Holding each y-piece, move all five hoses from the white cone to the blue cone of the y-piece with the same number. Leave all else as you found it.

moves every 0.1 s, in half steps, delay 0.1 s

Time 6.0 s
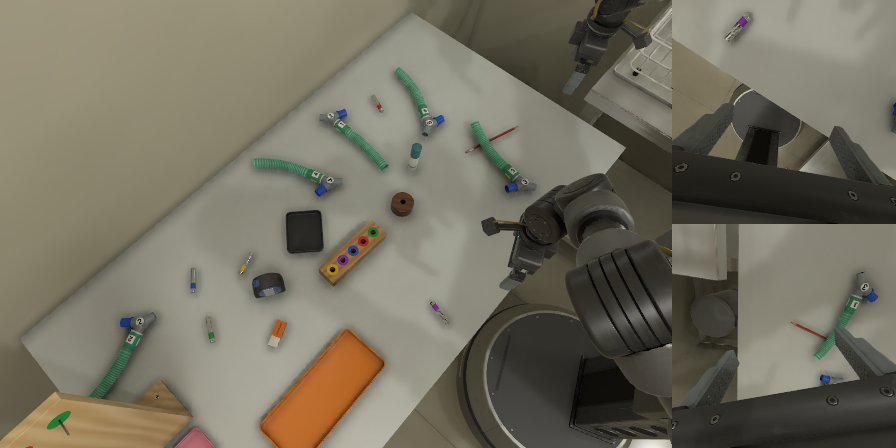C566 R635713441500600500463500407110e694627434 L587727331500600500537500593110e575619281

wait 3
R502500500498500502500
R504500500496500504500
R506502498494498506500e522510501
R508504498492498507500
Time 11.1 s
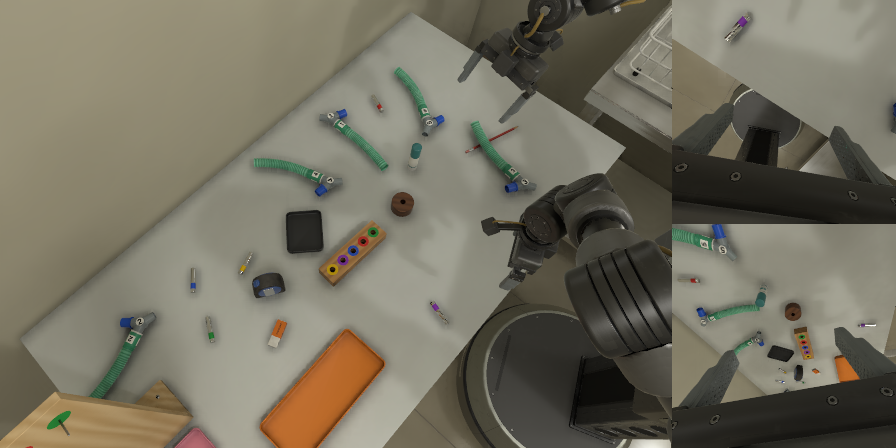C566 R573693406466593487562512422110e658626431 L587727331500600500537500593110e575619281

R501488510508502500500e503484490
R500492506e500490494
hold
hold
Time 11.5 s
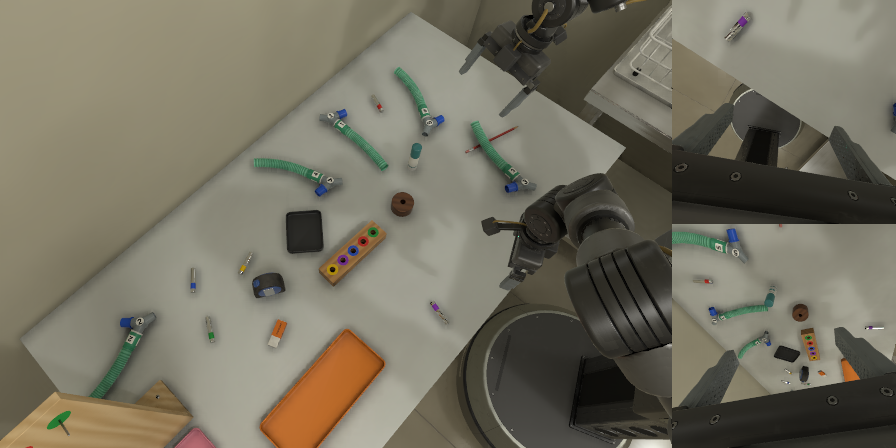C566 R573690408465593491561516422110e658622429 L587727331500600500537500593110e575619281

hold
R514512497504486498460e502510506 L502494502504498492460
R527526492510470495460e499518512 L502490506511498485460
R541542488515454491460 L500484508517496477460
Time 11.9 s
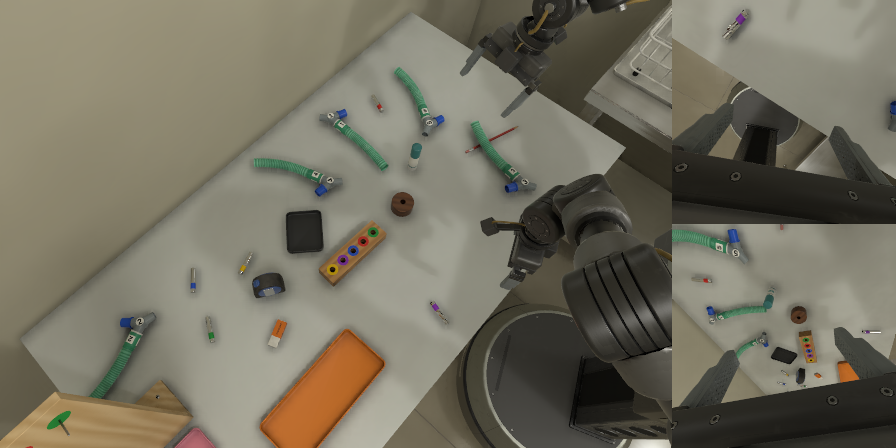C566 R576693408468594491569517429095e658624430 L588726332505600503536495593103e571620278

R549550485517442487460 L501482512520496471460
R555558483517436487462e495524514 L501478512522496467460
R555558483517434487500e493526514 L501478512522496467474
R557558485513434487500e493520510 L501478514522496467500
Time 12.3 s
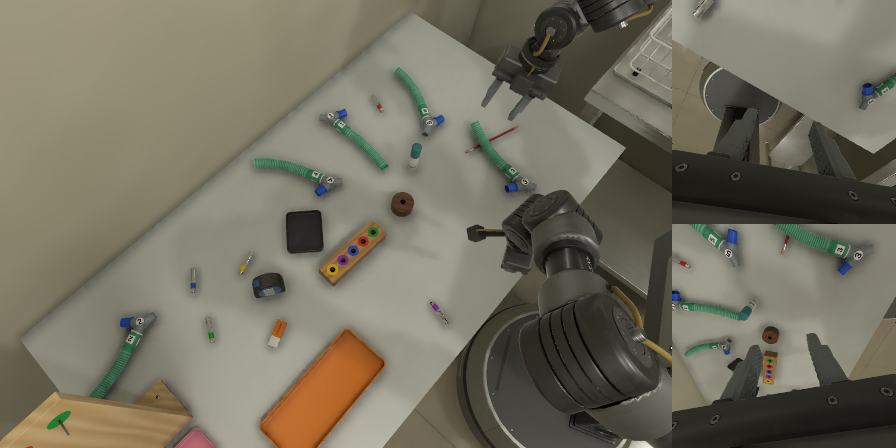C566 R585703405478597491591517462044e658627432 L588722334523596517531476592053e562623269

R557558485511432487500 L501476514520496465500
R555560483509432487500 L501474512520496465500
R555562483507434486500 L501476512520496465500
R555562483503434486500 L501474514522496465500
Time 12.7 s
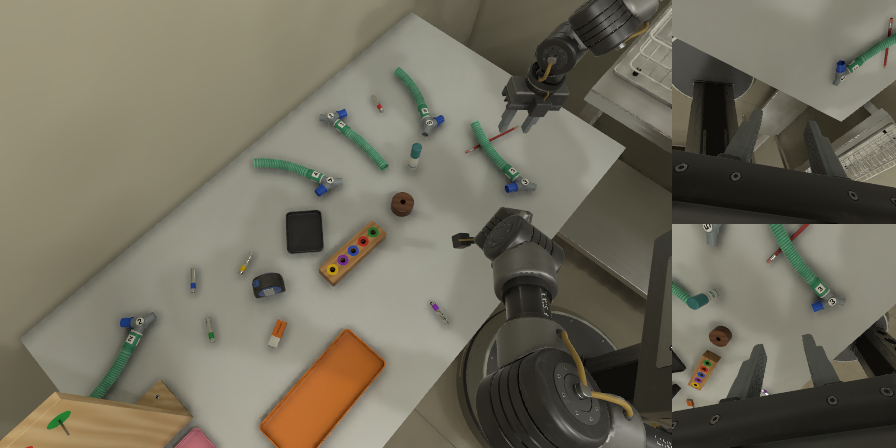C566 R598717401493599491598508516042e656632434 L588716337547582532519455587048e550635254

R557562485501432486500 L501474512522496465500
R557564485499432486500e477538511 L499474512520496465500
R555566485497432486500 L499472512520496465500
R555570485495432486500 L499472512520496465500
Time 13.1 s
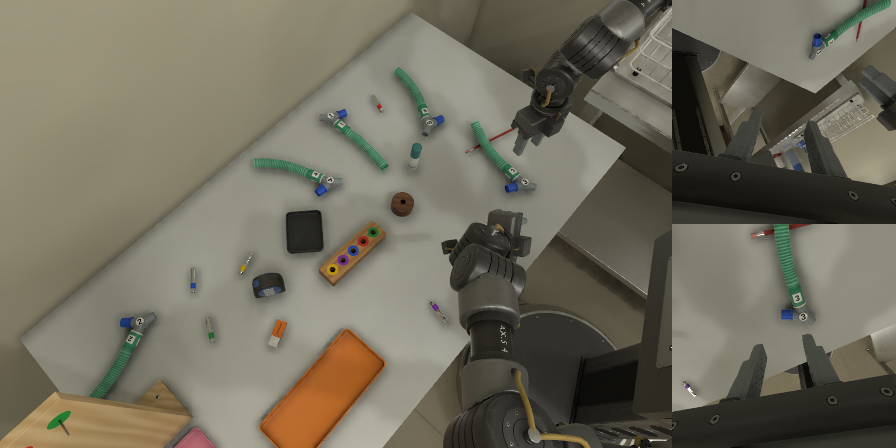C566 R608728398506599491583500555042e653637436 L588712340562565543506441581048e544645246

R555572485493434488500 L499472512520498465500
R557580483491434487500 L497472510518498465500
R553586485489438487500e465566508 L497472510518498467500
R539576490491454491500e472566506 L500480508513498477500
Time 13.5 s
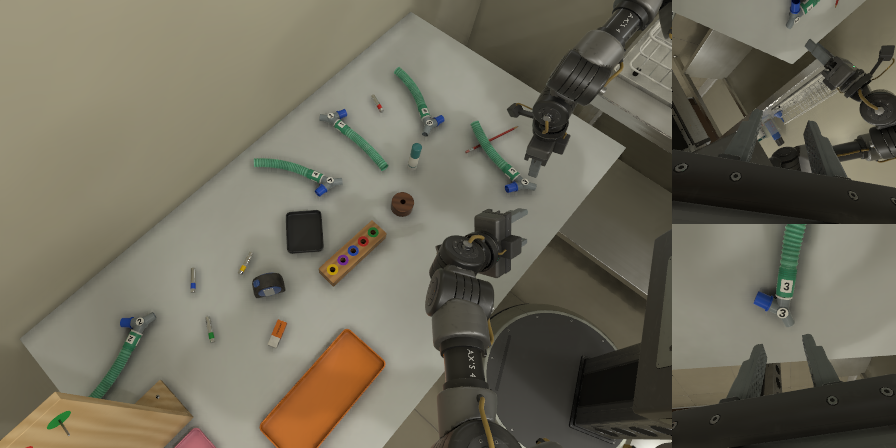C566 R619744395520598492548498588042e647646437 L588706342575542552488432572048e540659240

R522558495494474496500 L500490504509500487500
R510532497498488498500 L502494502504500492500
hold
hold
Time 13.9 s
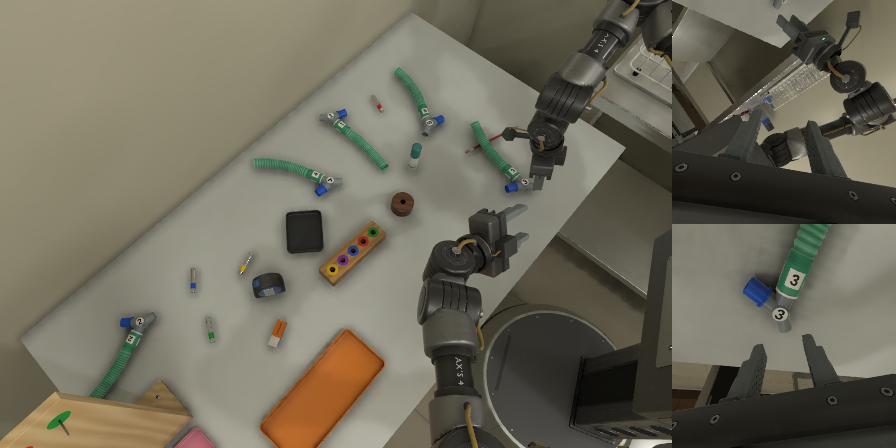C566 R624755394525597492531500595042e642656438 L588704343578531554481429568048e538667238

hold
hold
R502524502
R504546504
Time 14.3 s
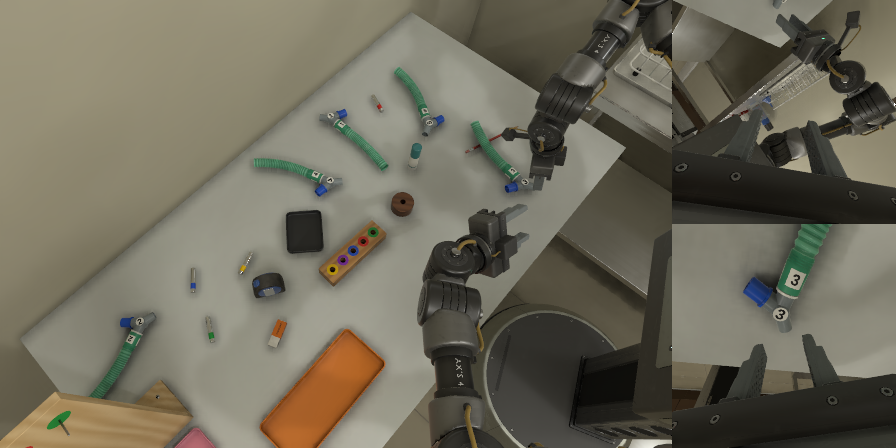C566 R624756394524597492531500595042e642657438 L588703343578531554481429568048e539667238

R504554502
R500546502
R500534500e498536506
R502522500500500500460e504536506
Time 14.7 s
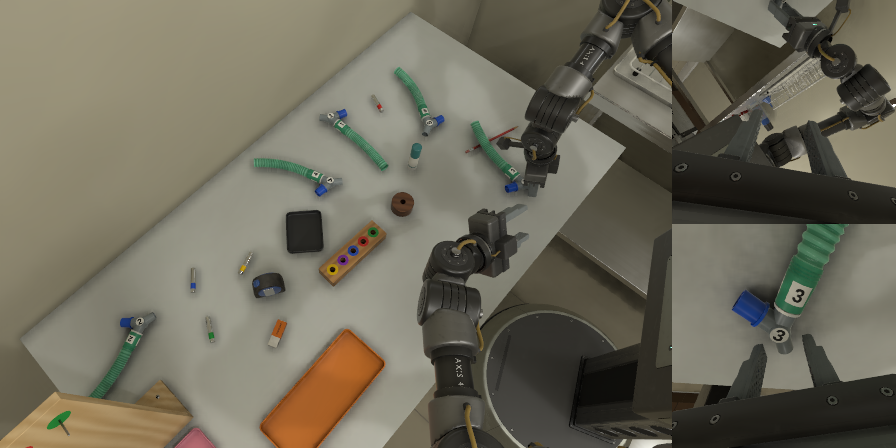C566 R624766395525597492531500595042e640665439 L588704343578531554481429568048e538667238

R502512498500500500460
R500506500500500500460 L500500500
R498500500500500502469
hold
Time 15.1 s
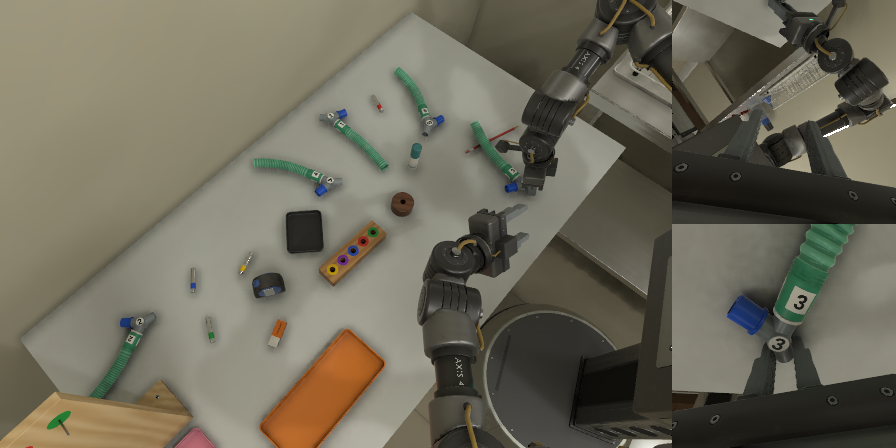C566 R624768395525597492531500595019e640668439 L588704343578531554481429568048e538667238

hold
R500494500
R500474500 L500500504
R500448498 L500500508
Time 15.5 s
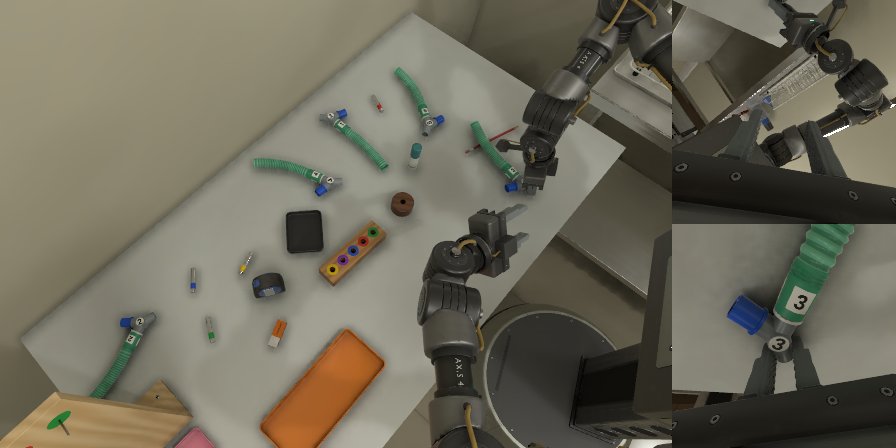C566 R624767395524597492531500595019e641668439 L588704343578531554481429568048e538667238

R496418492492498498500 L499504518
R493398486484494497500 L498506528
R484390473472492496500e538438504 L498508536
R478392461460488496500e534450502 L497508542
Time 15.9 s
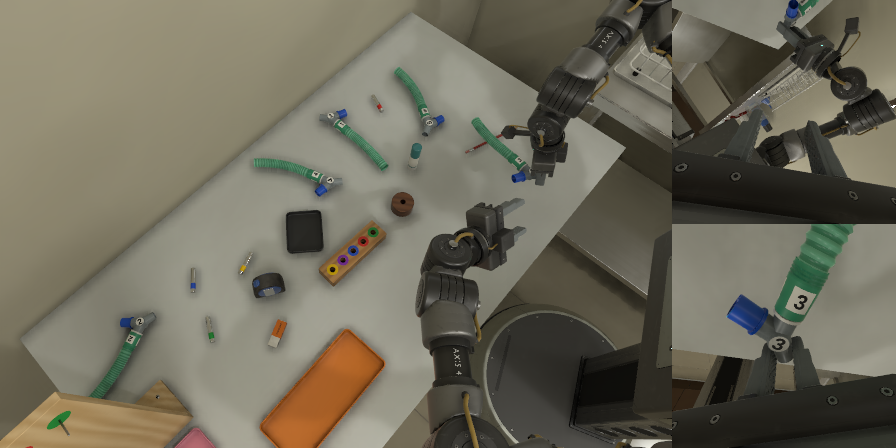C566 R622746392525595483528510595019e647656440 L587705348578531554481429568048e539668244

R471396450448486497500e530472504 L495510546
R467400444442484500500e526486506 L495510546
R465406442438484504500e518500505 L495510546
R465412442438486506500e512506505 L495510546
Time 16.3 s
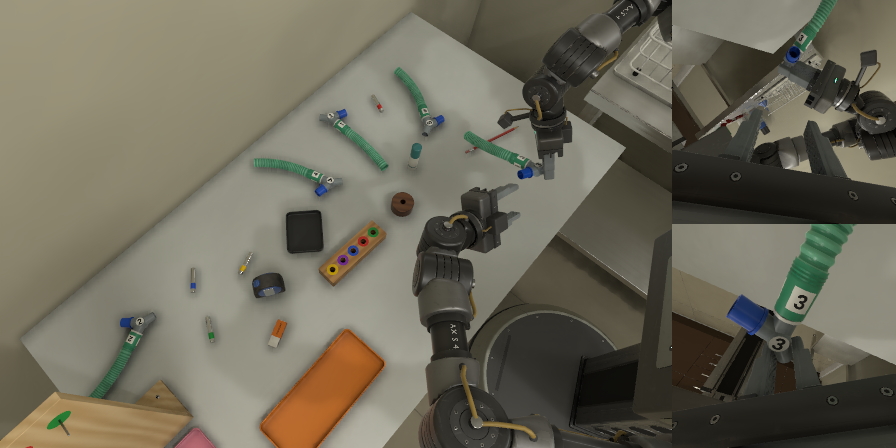C566 R616726381529583452518545587019e653651441 L586707358578531554481429568048e540670253

R465418444435488508500 L495508544
R465424448437490510500 L496508540
R471442458449494509500 L496508532
R480458471466496506500 L499506522
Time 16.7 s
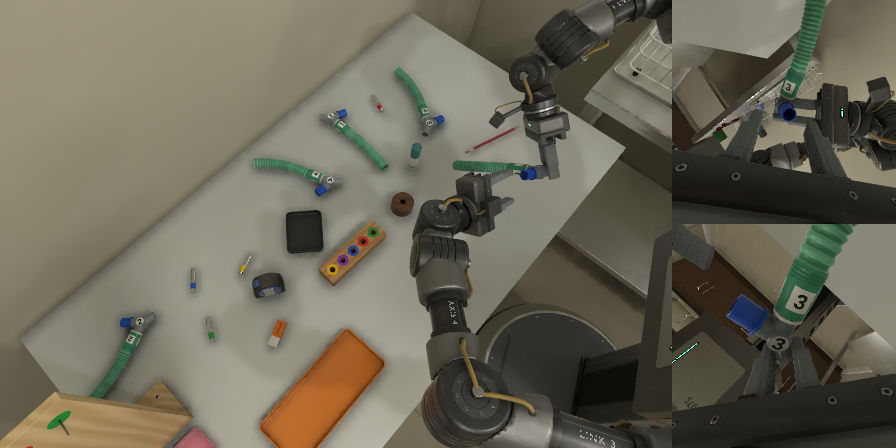C566 R609711371529559425508577563019e654656443 L585708366578531554481429568048e542672261

R489478483480500503500 L499502510
R496492492492500502500
hold
hold
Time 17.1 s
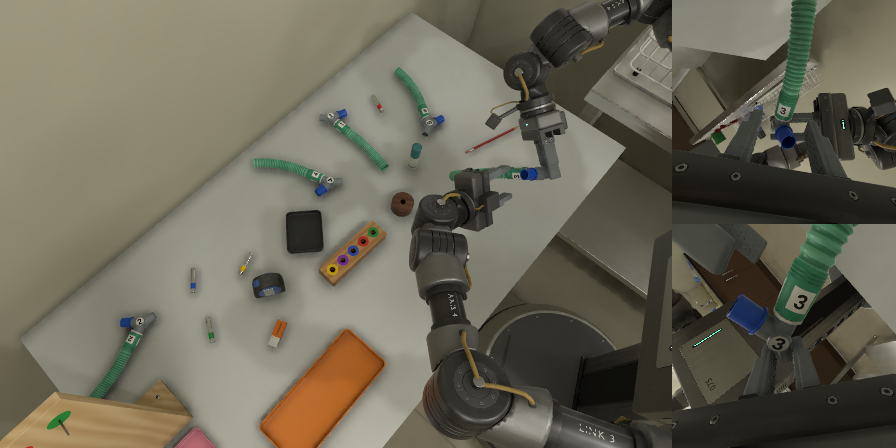C566 R608708368529553420506582556019e654658443 L585709368578531554481429568048e543672262

R498500500
L500500500
L508502506
L523508519
L536514528500502500500
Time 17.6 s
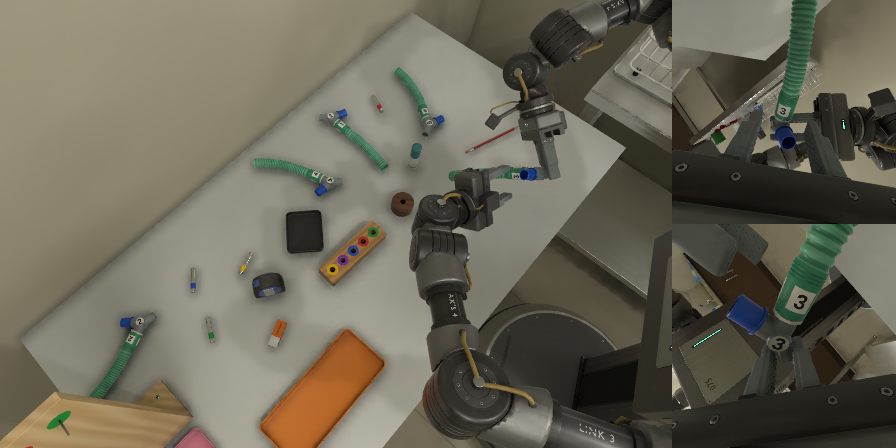C566 R608708368529553420506582556019e654658443 L586709368578531554481429568048e543673264

L544518535
L542516531
L535512522
L521508511
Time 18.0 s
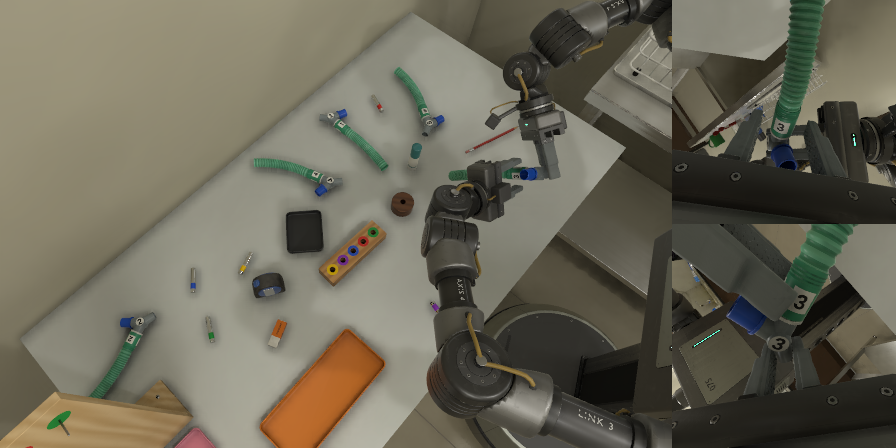C566 R608708369529553420506582556019e654658443 L594712374578531553482429568048e545675270

L510504505
hold
hold
L498498500500500500460
L500498500500500500460
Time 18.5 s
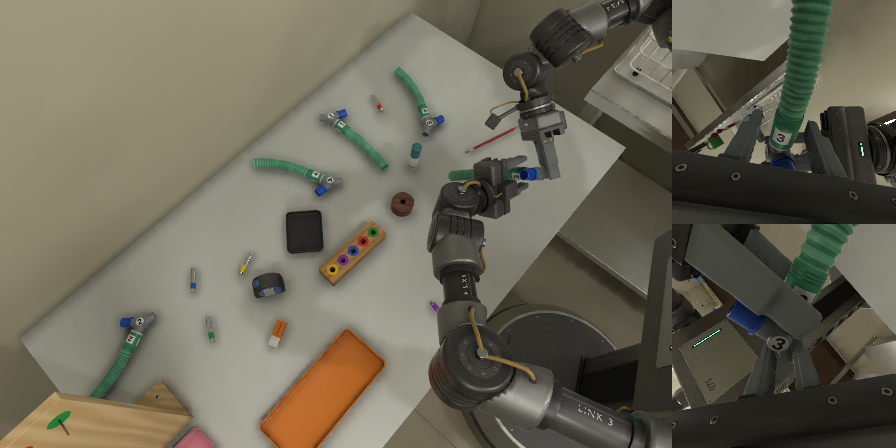C566 R608708369529553420506582556019e654658443 L597713376578531554481429568048e546676272

L500500500500500500460
hold
L500500498500500500466
hold
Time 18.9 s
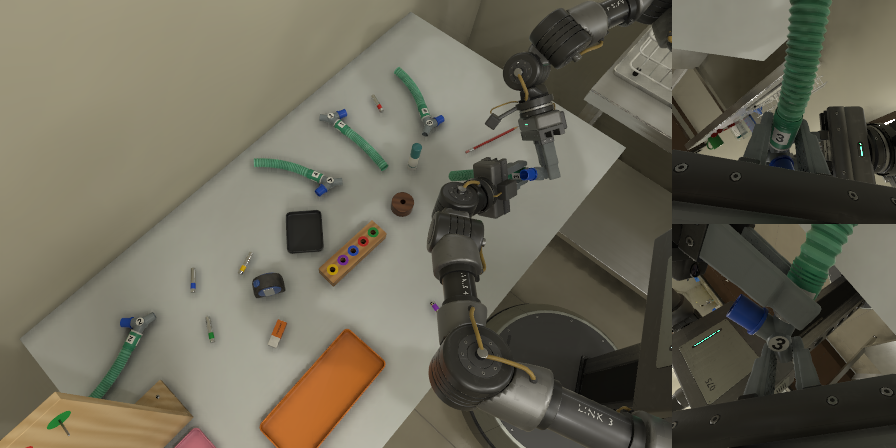C566 R608708369529553420506582556019e654658443 L597713376578531554481429568025e546676272

L496502502
L488508505
L480512507
L473516508
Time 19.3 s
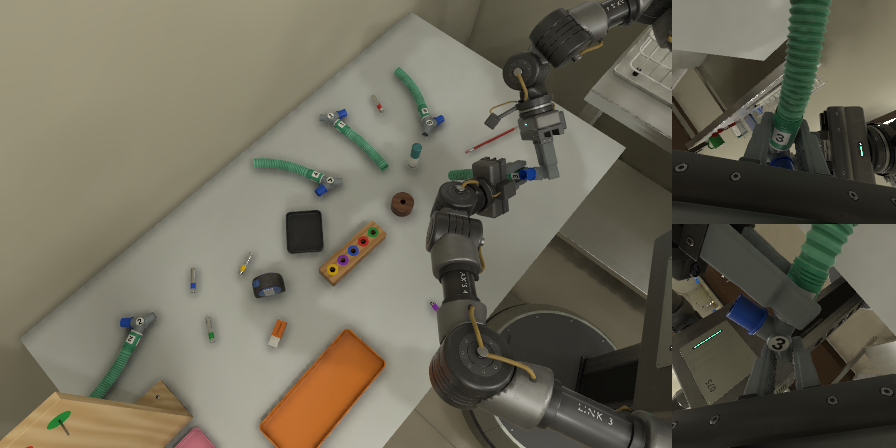C566 R607708369528553420507582557019e654658443 L596714377579531553482429568025e547676273

L471520508
L469520508
L472518506
L484508505
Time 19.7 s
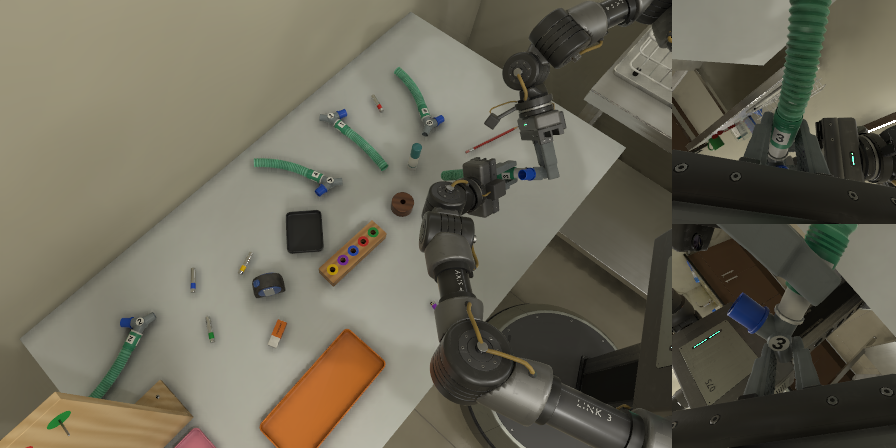C566 R608708369528553420506582557019e654658443 L592717378579531554482429568025e547678274

L492506504
hold
hold
hold
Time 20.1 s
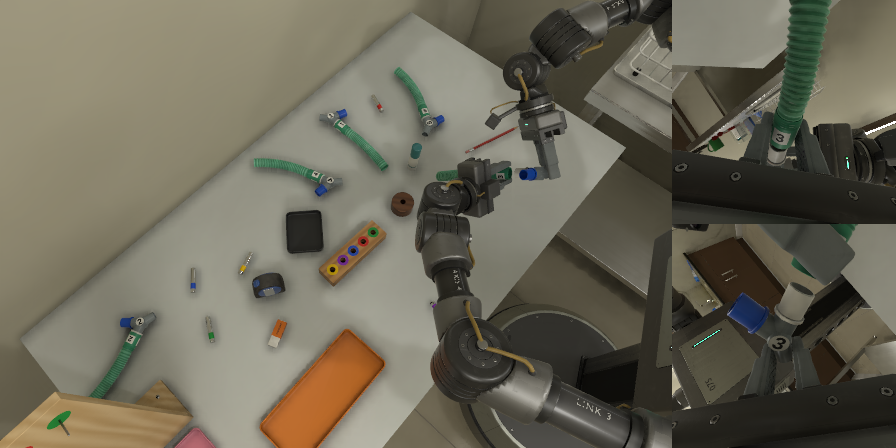C566 R608708369529553420506582556019e654658443 L590718379578531554481429568025e547678275

R500498498500506492500 L494494496499492512500
R500496496501514482500 L488490493497484522500
R500492494502520470500 L483482487496474534500
R498492494500524464500 L483478483496466540500
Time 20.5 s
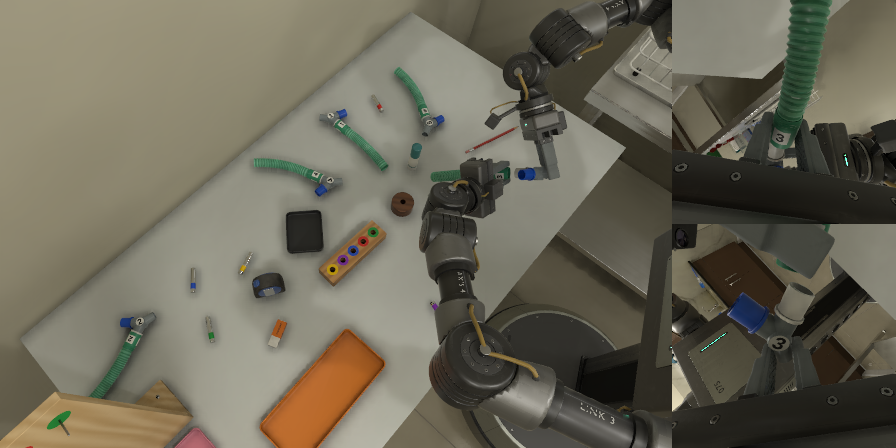C566 R608707368528550418521580556019e655660444 L588716378567542561484428568025e546670270

R496490494500528460500 L483476479493458542500
R496492494500528460500 L487476479494456538500
R496492496502522468500 L493478484496464528500
R498496498501516476500 L497484488499472520500
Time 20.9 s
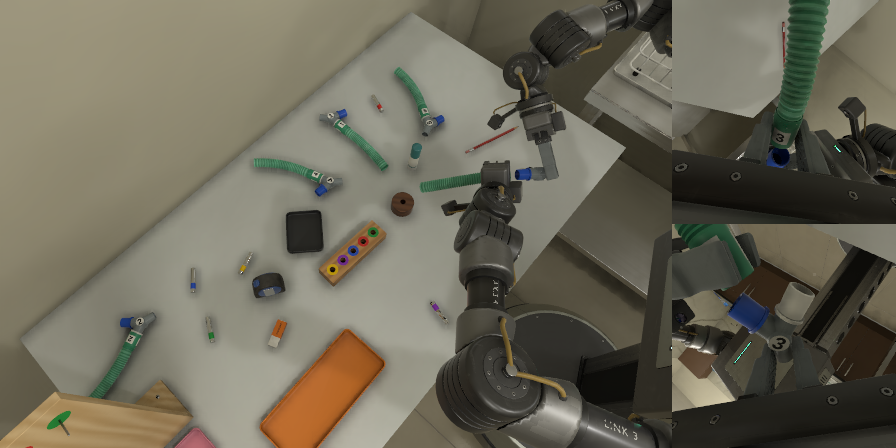C566 R607705367525543413551570550019e657665445 L585711374535558574484426565025e546653264

R498498498501510488500 L496492494
L498498498
hold
L500500500500500500500
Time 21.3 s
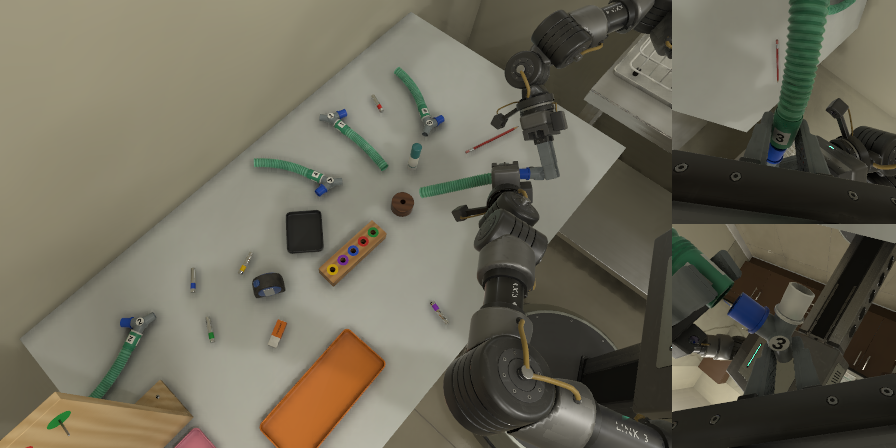C566 R607705367523542412557567548019e658666446 L585710373527559576483426565025e547650263

hold
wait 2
L508502500500498498500
L514502501500494496500e504496506
L514502501
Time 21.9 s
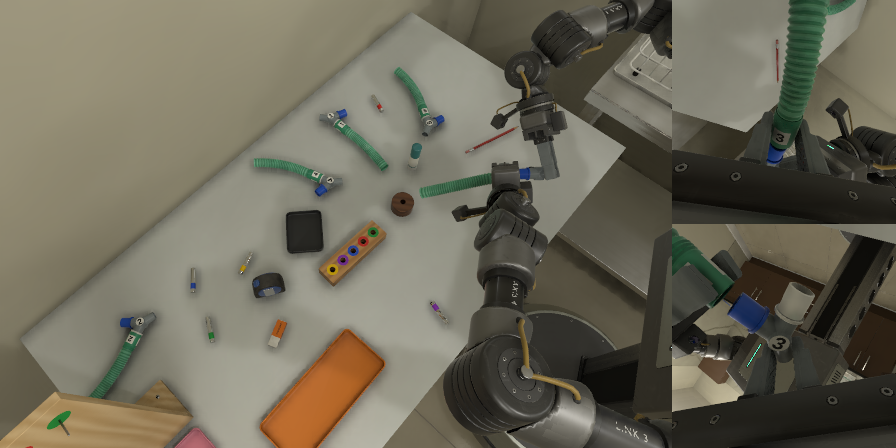C566 R607705367523542412557567548019e658666446 L586710373527559576481426564025e547650264

L510500501
L506498500
L502496502500502502500
L502496502500506506500
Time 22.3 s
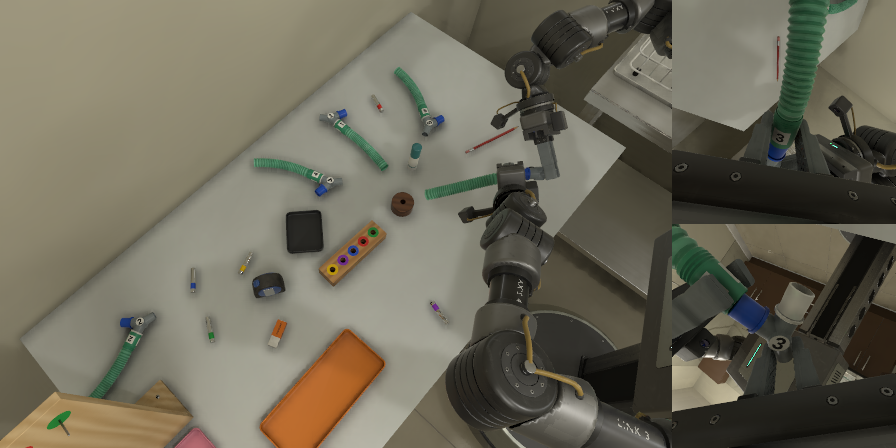C566 R607705367523542412557567548019e658666446 L588710373526559576480426564025e548649265

L504496502499510512500
L508498502501514516500
L512498501505516518500
L514498501519510513500
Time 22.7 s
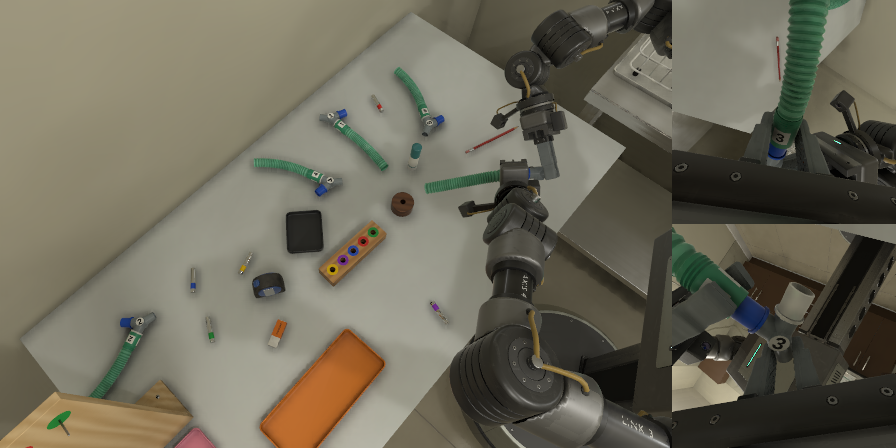C566 R607705367523542412557567548019e658666446 L589710374527561574492424565025e549646266

L514496501534504506500
R496500498500500500500 L512496501528500500500
hold
hold
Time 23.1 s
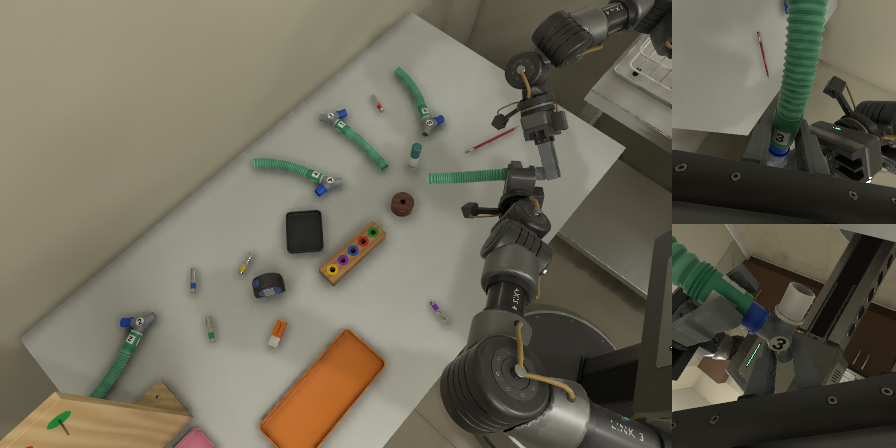C566 R607705366524542413557567548019e658666446 L590709374526549583497414552025e546653263

hold
hold
hold
R496498500500500500500
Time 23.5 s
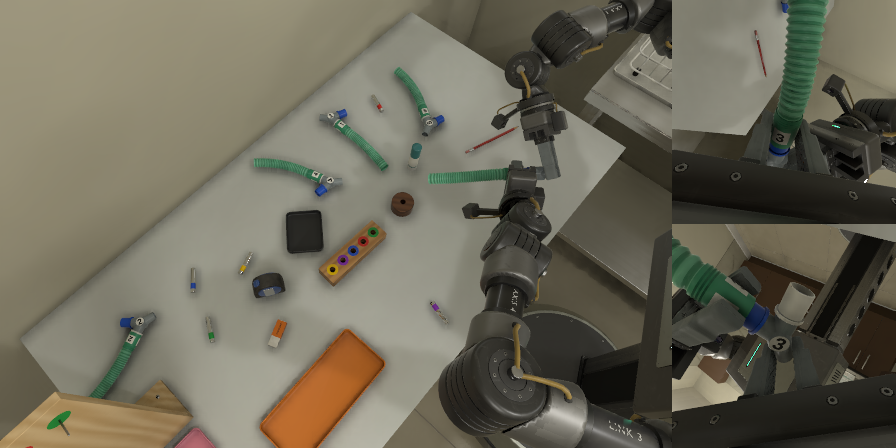C566 R607705367524542412557567548019e658666446 L590709374526549583497414551025e546653263

L514500499496502500500
L526500500488502499500
R496500500 L534500498478502499500
L534500498468502498500
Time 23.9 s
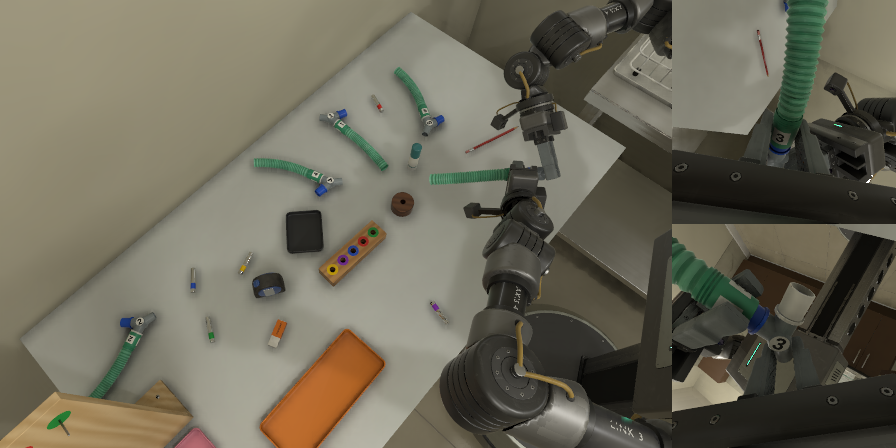C566 R607705367525542413557566548019e658666445 L591709374526552582497416554025e547651265

L532500498462504498500
L528500498460504498500
L526500498464504498500
L526500498470504496500
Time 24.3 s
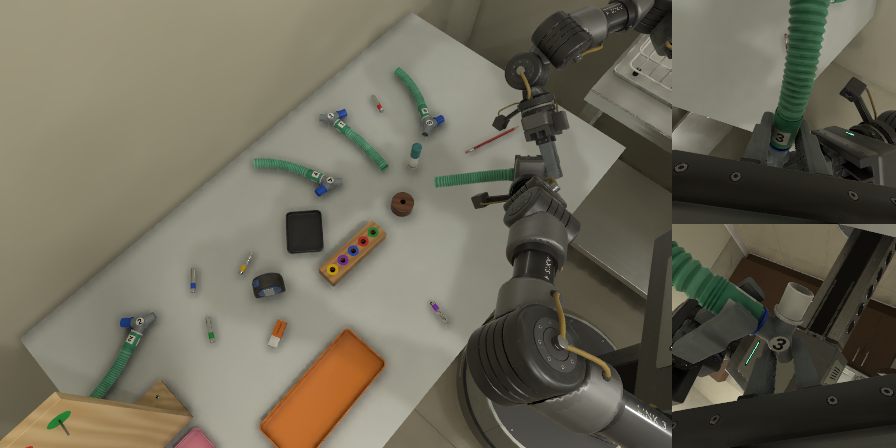C566 R608705367526541413557566548019e658666446 L594710373525573564498434575025e556637274

L526500500486504495500
L524498503508504496500
R486500499 L524496503526504496500e477524481
L526494504538502496500
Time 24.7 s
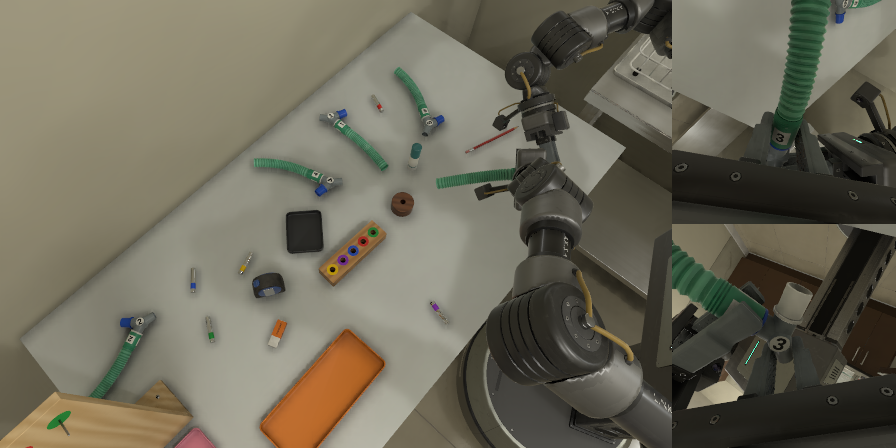C566 R609705367526542413558566549019e658666445 L594710373525575561498438578025e556637274

L514496503532502496500
L490498503518502497500
L480500503
L484502501
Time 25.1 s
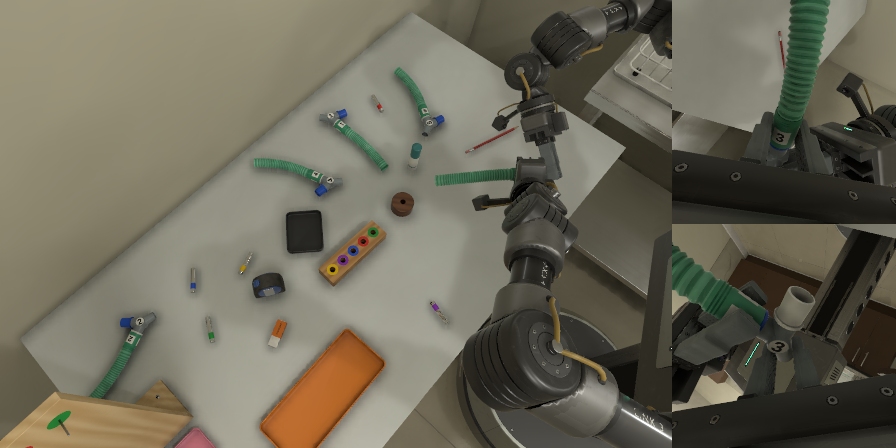C566 R607705366525542413558566549019e658666445 L593709374525564573498425566025e552642269

hold
hold
hold
L498500498
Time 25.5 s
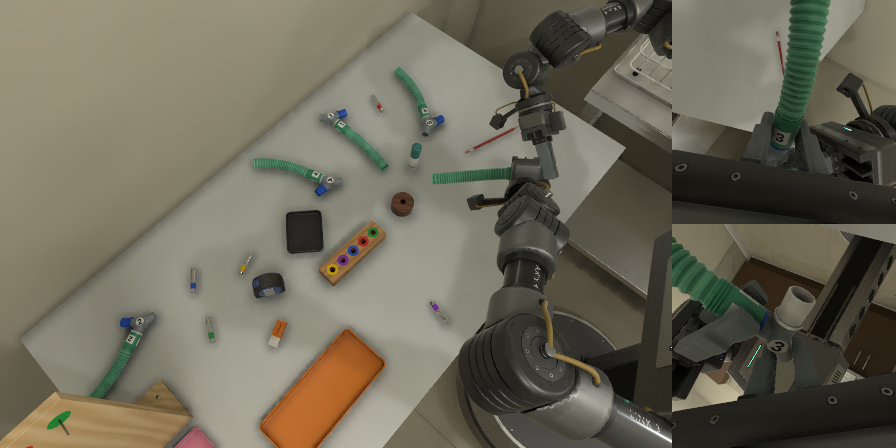C566 R606705367524542413557567548019e657666445 L592709374527563573498425566025e551644269

L502498498498500500523
hold
hold
L500500500
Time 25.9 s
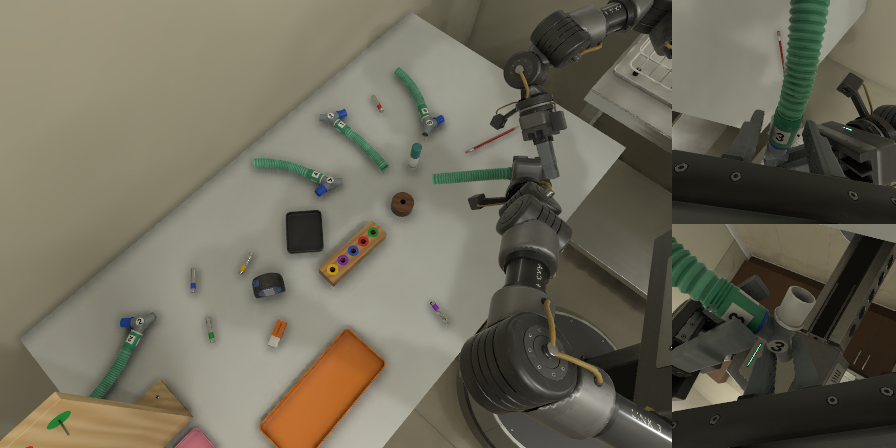C566 R607705367524542412557567548019e658666445 L593709374527564572498425567048e551643269

L498498498
L493484482
R500500500 L486464459
R504508504508500500500 L478444437
